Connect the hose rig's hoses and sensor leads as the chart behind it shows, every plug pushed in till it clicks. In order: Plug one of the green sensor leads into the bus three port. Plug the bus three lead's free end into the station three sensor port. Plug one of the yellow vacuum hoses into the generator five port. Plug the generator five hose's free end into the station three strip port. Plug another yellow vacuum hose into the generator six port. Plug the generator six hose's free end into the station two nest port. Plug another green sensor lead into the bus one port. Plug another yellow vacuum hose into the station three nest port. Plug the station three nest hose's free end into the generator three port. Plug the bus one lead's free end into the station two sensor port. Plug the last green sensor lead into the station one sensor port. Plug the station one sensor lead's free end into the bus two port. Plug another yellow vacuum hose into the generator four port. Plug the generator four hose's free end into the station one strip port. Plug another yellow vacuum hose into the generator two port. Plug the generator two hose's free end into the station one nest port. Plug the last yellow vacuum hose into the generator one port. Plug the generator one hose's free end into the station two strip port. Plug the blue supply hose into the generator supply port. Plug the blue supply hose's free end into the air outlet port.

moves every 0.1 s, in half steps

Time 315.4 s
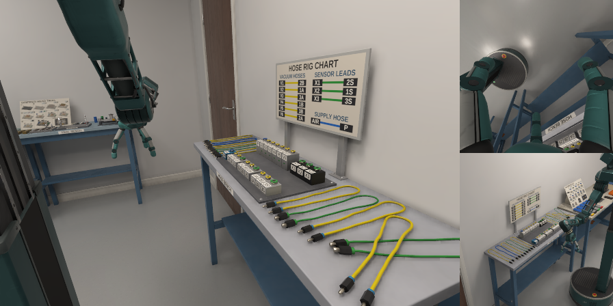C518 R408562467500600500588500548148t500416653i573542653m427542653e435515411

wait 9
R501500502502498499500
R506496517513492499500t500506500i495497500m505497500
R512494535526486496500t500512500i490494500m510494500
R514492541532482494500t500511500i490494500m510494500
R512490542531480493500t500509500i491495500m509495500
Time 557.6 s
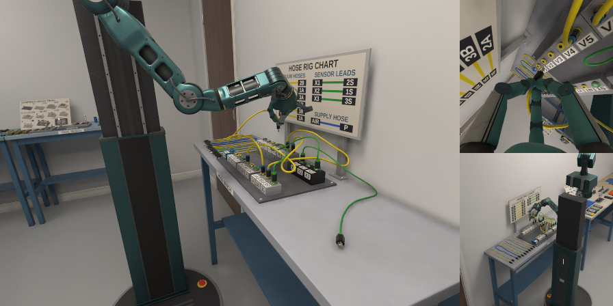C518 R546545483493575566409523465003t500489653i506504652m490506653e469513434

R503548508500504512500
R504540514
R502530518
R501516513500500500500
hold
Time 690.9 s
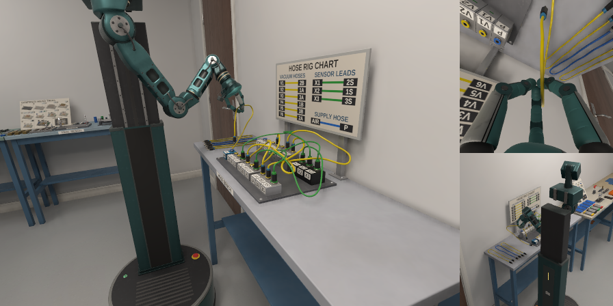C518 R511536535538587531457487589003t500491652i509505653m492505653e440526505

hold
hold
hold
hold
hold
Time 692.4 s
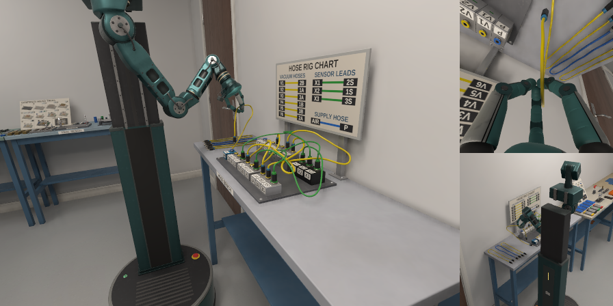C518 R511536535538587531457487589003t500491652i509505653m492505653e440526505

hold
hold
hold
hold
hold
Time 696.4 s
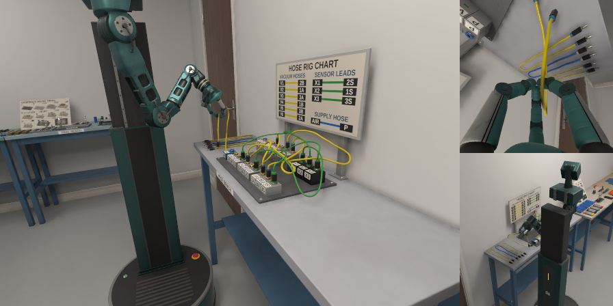C518 R489544542539586534438497579003t500491652i509505653m492505653e421535499

R523560507
R532562510502502499500
R537554510504508502500
R534544509506514506500
R531536509509520506500
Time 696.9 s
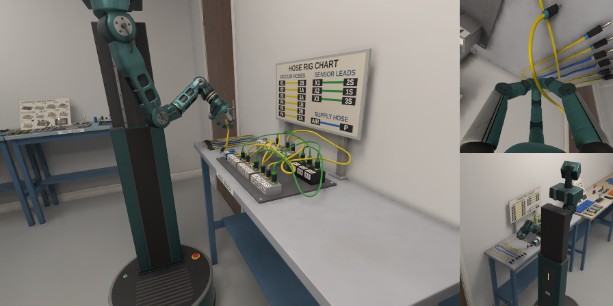C518 R496557544539586534443494582003t500491652i509505653m492505653e421535498

R528534506510522508500
R526530507510522508500
R524530509508522509500
R524530509508522509500
R523530507508522509500
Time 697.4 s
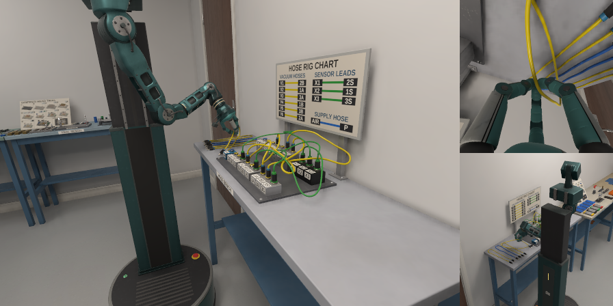C518 R504567547539586533463482591003t500491652i509505653m492505653e427533501

R523528507510522508500
R525528506510522508500
R525528506508522509500
R524528509508520509500
R525532510510520508500
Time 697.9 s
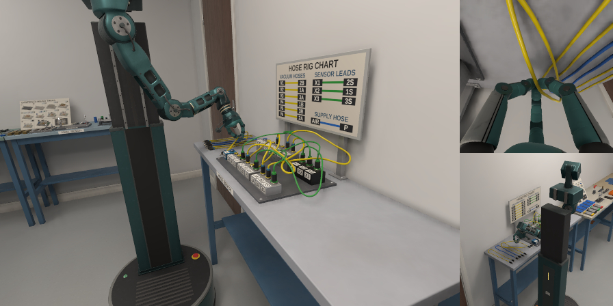C518 R510575549538587532484472595003t500491652i509505653m492505653e434529505

R529534508510522508500
R529534508508520509500
R529534508507518507500
R524532509
R519524507501504502500t500497500i502501499m498501500
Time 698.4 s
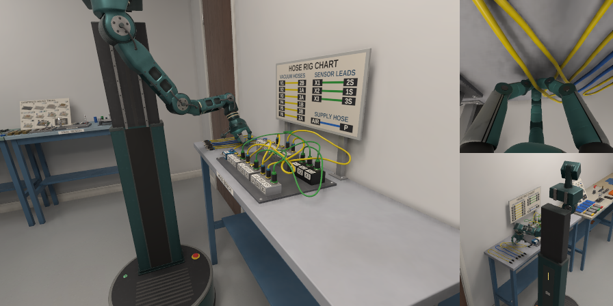C518 R518584551538587532499466594003t500490652i509505653m492505653e442524509

R509512504t500491500i507504499m493504500
Rt500487500i512507500m488507500
Rt500480500i515509500m485509500
Rt500474500i516509500m484509500
Rt500469500i516509500m484509500
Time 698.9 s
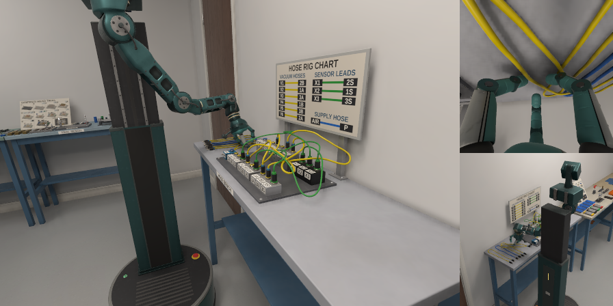C518 R519584552538587532500466594042t500472649i526515652m474515652e444522510

Rt500465500i516509500m484509500
Rt500465500i513508500m487508500
Rt500468500
Rt500472501
hold
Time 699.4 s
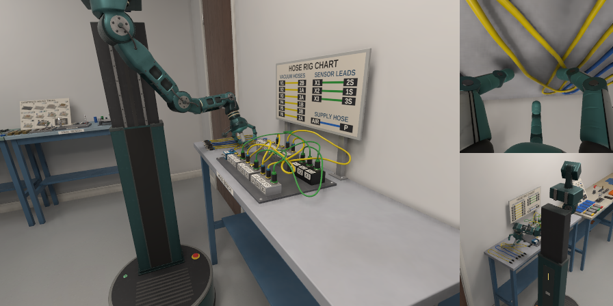C518 R519582552539587531499466594080t500449648i541524652m459524652e444522511

Rt500478502
Rt500480502
Rt500481503
R498524489
Rt500482502
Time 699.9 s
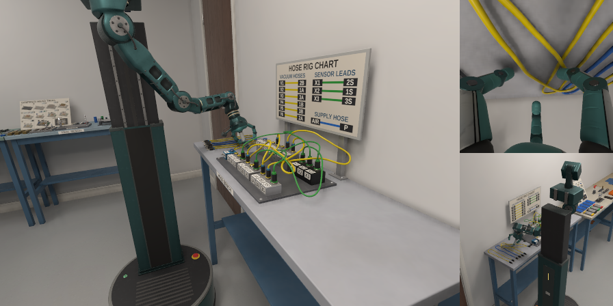C518 R519581552539587530499467594081t500449651i541524652m459524652e444522511

R499522491t500483502
R499510491t500483502
R497492492t500484502
R493472488506500501500t500487501
R485454488t500496500
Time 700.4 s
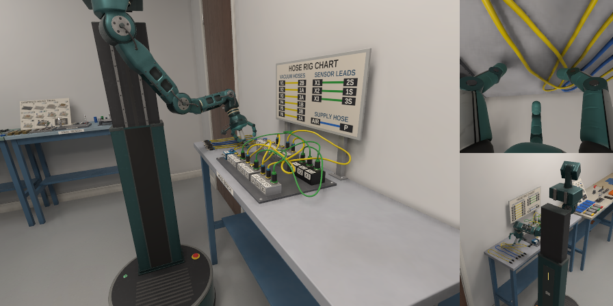C518 R518577550538587531500466594090t500435654i541524652m459524652e443523510

R477440486505500492500t500511500
R469440484504500488500t500515499
R469450484504500488500t500513499
R476460484504500491500
R487478491
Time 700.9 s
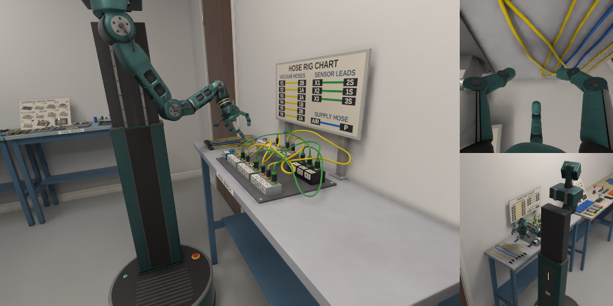C518 R511564546546582534497463593080t500451653i541524652m459524652e435529504

R496494498
hold
hold
R498498497496492498500t500503500i498499500m502499500
R495498492493482497500t500508500i493496501m507496500
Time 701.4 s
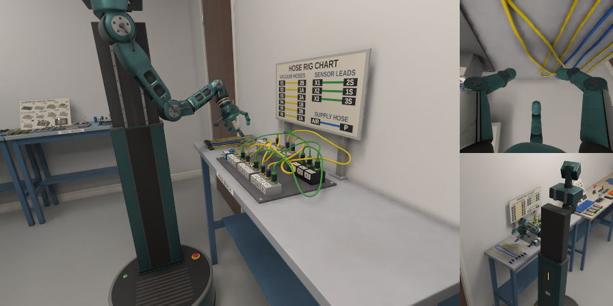C518 R510563546545582535493465593077t500453653i541523652m459523652e434529504

R494498487489476497500t500512500i490494500m510494500
R494498487486474497500t500512500i490494500m510494500
R495496489486472497500t500513500i489494500m510494500
R494498487485470498500t500513500i490494500m510494500
R494498487483468496500t500513500i490494500m510494500
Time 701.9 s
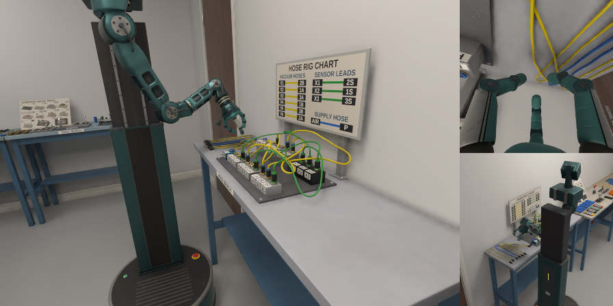C518 R509563543538586535468477592040t500474653i525514653m475515653e432531502

R494496490483466496500t500506500i490494500m510494500
R494496490485468495500t500506500i495497500m505497500
R494498490485468495500i496497500m505497500
R494500490483468496500t500506498i495497498m505497498
R496498490483468496500t500501500i498499500m502499500
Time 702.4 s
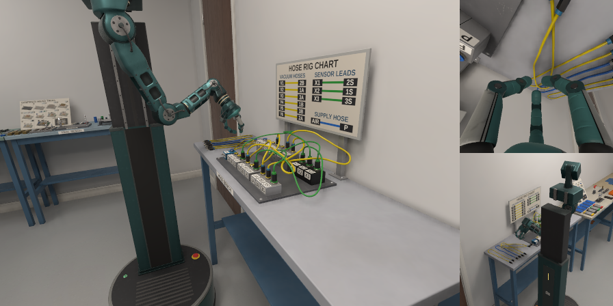C518 R507562540530590532441492580019t500483652i516509652m484509652e430532499

R496498490485468498500t500499500
R494498490485468498500
R494498490483468496500
R495500492485466495500
R495500492486466497500
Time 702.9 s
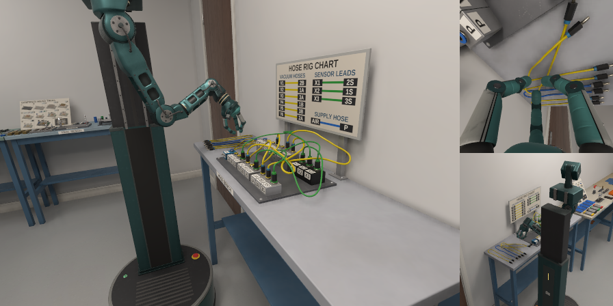C518 R506562537524593527419504558021t500481653i516509653m484509653e428534497

R494500490485468498500
R495502492483468496500
R495502492483468496500
R495502492485468495500
R495504492485468495500
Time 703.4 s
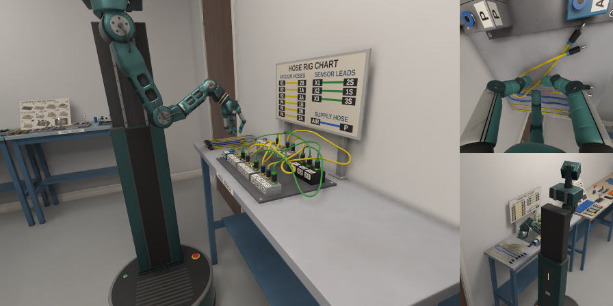C518 R504563535520596519406514530021t500481653i516509653m484509653e426535495

R494508490485468498500
R495508492485468498500
R496508493483468496500
R497512495485468495500
R498514497486470497500
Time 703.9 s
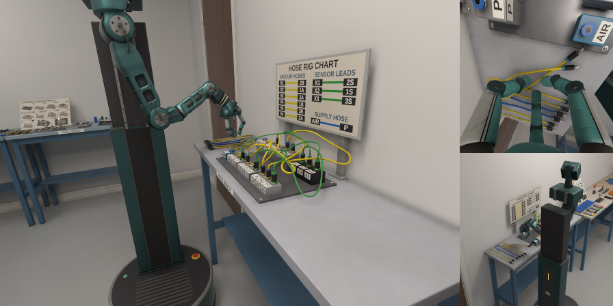C518 R503565532518598510402519499021t500481653i516509653m484509653e423536493

R499514498489474497500
R500516500492482498500
R498520501494488499500
R498514501497492499500
hold
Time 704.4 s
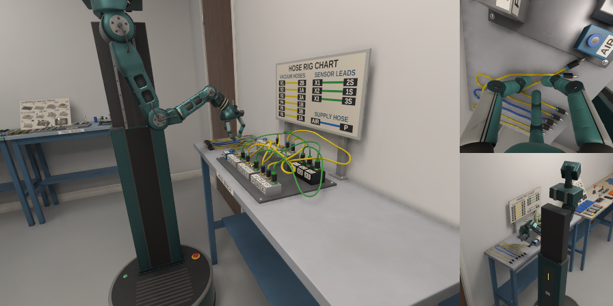C518 R503569532518598507403519484021t500481653i516509653m484509653e422536492

R499500498500500500500
hold
R500504500
R505526504496496505500
R509548506495492510500
R511556507495492510500
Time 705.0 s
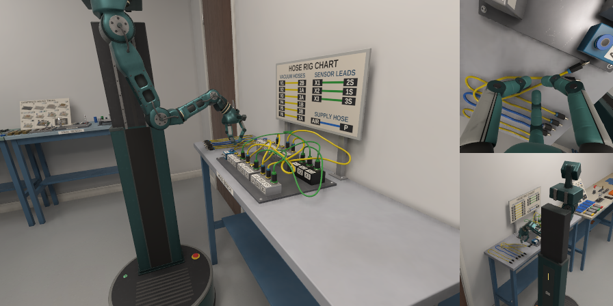C518 R504576533513599505403514481021t500481653i516509653m484509653e424535493

R509550506497494507500
R504540502
R500526500
R497514499
hold
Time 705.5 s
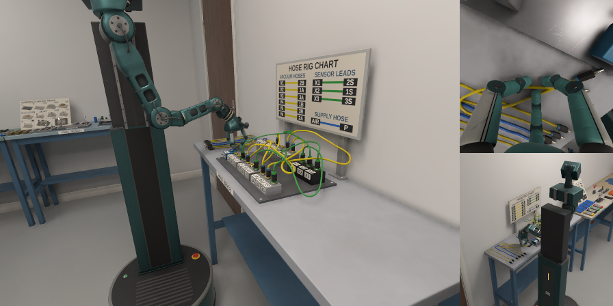C518 R504584534511599504403512479021t500481653i516509653m484509653e425535493

hold
Rt500503500i497498500m503498500
Rt500505500i495497500m505497500
Rt500505500
R500500500t500505500i495497500m505497500
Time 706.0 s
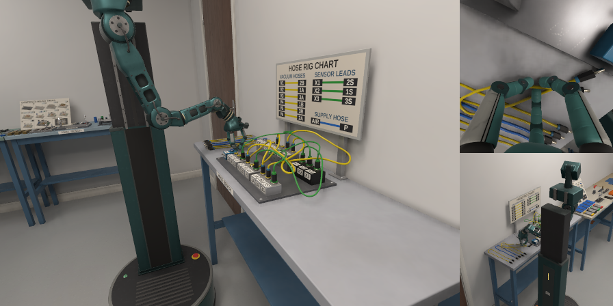C518 R504584534512599504403512479012t500486653i512507653m488507653e425535493

Rt500501499i498499499m502499499
Rt500507497i491495495m509495495
Rt500513494i484491490m516491490
Rt500516492i480488487m520488487
R500498500
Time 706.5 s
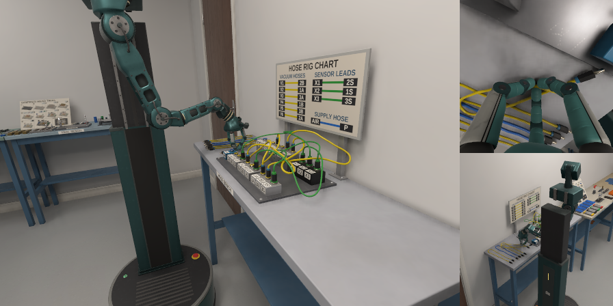C518 R504584534511599504403512479005t500488652i509505651m492505651e425535493

R500492500
R502486499
R508482502500502500500
R518480503500504500500
R532480506500508500500
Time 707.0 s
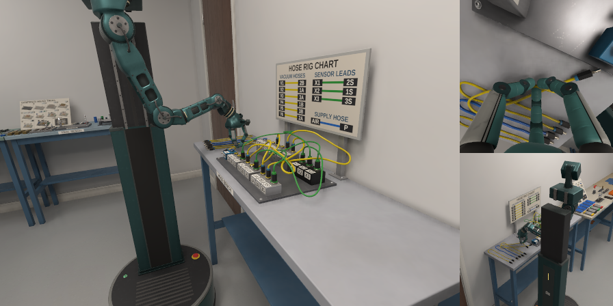C518 R507580534512599504403512481005t500488652i509505651m492505651e427534494

R545486507502512499500
R553494509503516498500
R557504509503518498500
R552512508502516499500
R544520506502514499500
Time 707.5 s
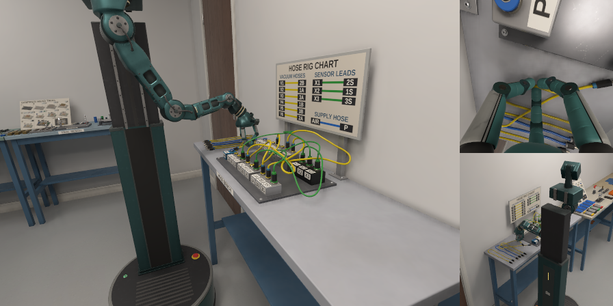C518 R521580536513599504401513495005t500488652i509505651m492505651e438529500

R531522504502510499500
R518520503502506499500
R508510502
hold
R499500498501500497500
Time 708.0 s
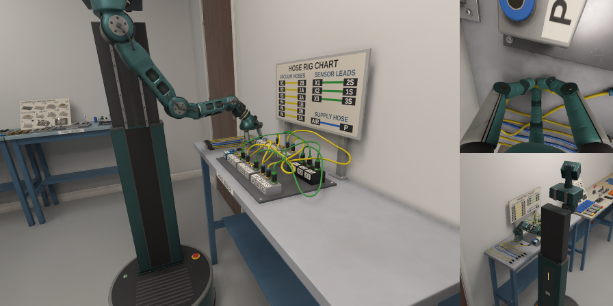C518 R525584537514599505401514499005t500488652i509505651m492505651e442527502

hold
hold
hold
hold
R501500502
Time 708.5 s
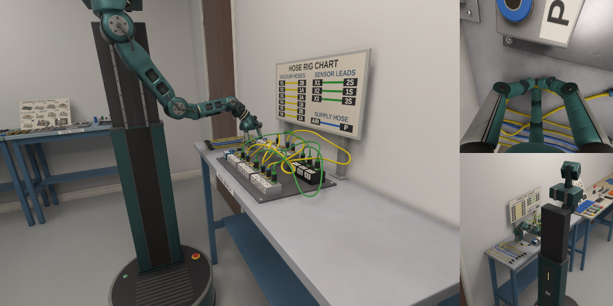C518 R524584537514599505401514499005t500488652i509505651m492505651e441527501

R506500506
R514502510
R518504510
R516502511i482490489m517490489
R510500505t500508495i489494493m510494493
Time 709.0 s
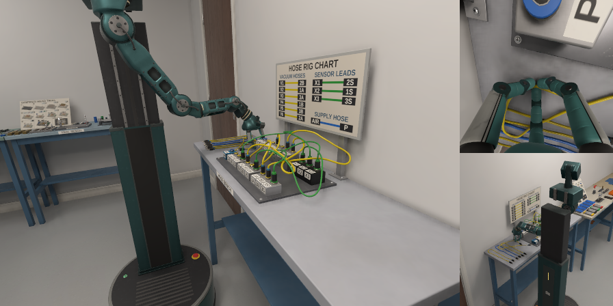C518 R528585539514599505401514499005t500488652i509505651m492505651e445524503

R504500502500500500500t500496499i502501499m497502499
Rt500487500i511507501m488507501
Rt500486501i513507501m487508501
Rt500490501i511506501m489506501
Rt500497501i505503501m495503501
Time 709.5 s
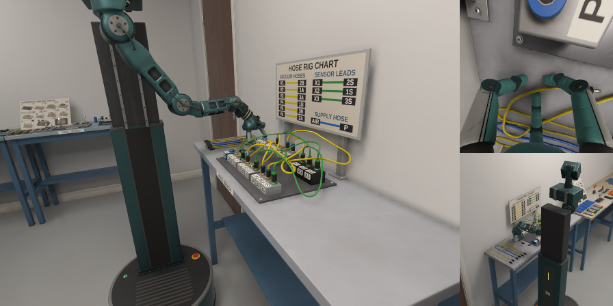C518 R528585539514599505401514499032t500475652i521512652m479512652e445524504

hold
R500498500
R500488500m501500500
R497474499
R492462498
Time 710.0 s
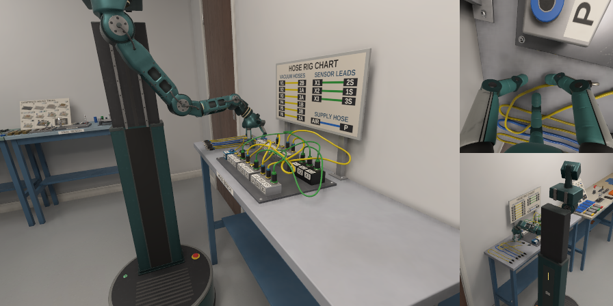C518 R528581539514599505401514499035t500474653i522513653m478513653e445524504

R488454496
R484446493
R480446494
R480452494
R482462494
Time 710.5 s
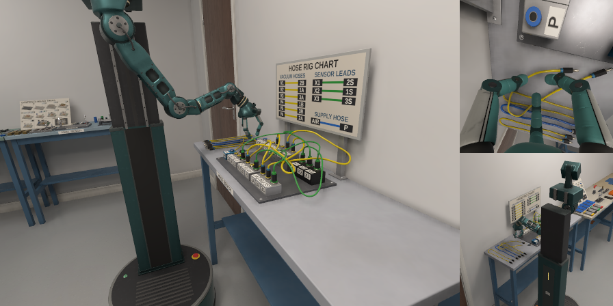C518 R523568538515599505401515499035t500474653i522513653m478513653e442526502

R488478496
hold
hold
hold
R491500496493500504500t500504500i497498500m503498500
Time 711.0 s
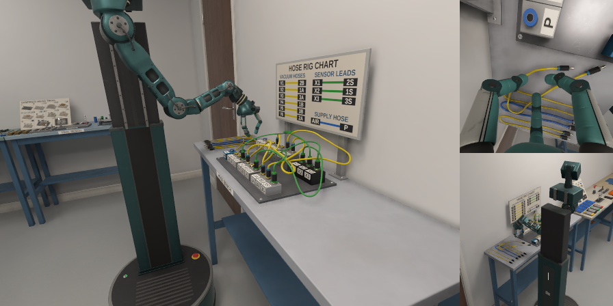C518 R522566537514599504401514499034t500475653i522513653m478513653e441527502

R480498494487500510500t500506500i495497500m505497500
R474496495482502513500t500506500
R474496495479502515500t500503499i496498499m503498499
R472498494476500518500t500508497i490495496m509495496
R472500494474500519500t500501500i499499500m501499500
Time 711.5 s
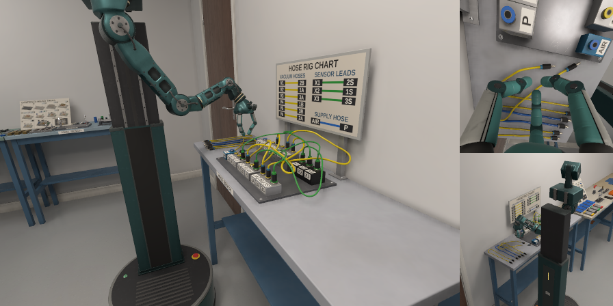C518 R514565535500599486400500498015t500484651i514508651m486508651e443524506

R471500495472502520500t500499501
R472500494472502520500
R474502495472500520500
R472504494472500520500t500499500
R472508494475502520500
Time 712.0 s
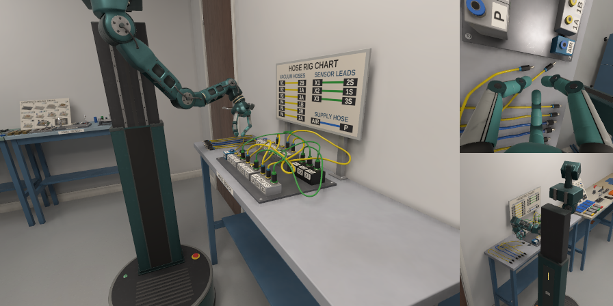C518 R506566533483591461402482502020t500481653i516509653m484509652e447518514

R474512495477502519500
R478516495477500517500
R482522497481500514500
R490528499486500508500
R496530500492500505500
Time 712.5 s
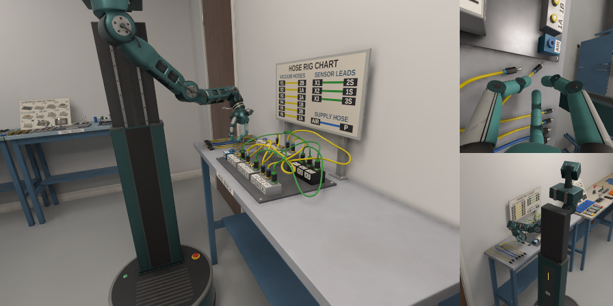C518 R502571531471580447405470507021t500481653i516509653m484509652e451512520

R500520500
R500506500498500501500
hold
R500500500
hold
hold
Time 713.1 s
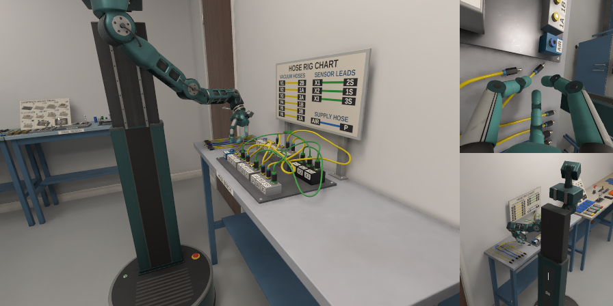C518 R501573531471578446405469507021t500481653i516509653m484509652e453509522

R493514488
R485528476
R483538468502500499500
R484540470
R486540478
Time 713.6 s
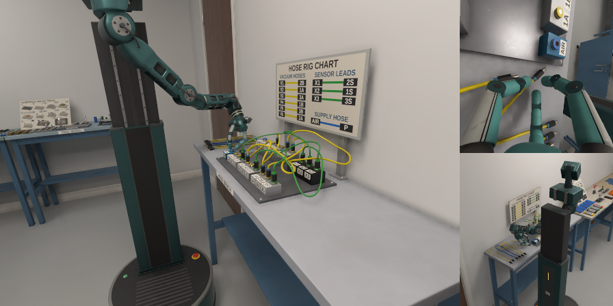C518 R499579526471579446405470507021t500481653i516509653m484509652e448516517

R493536488
R497528495
R496522498
R494522499t500502501i496497500m503498501
hold
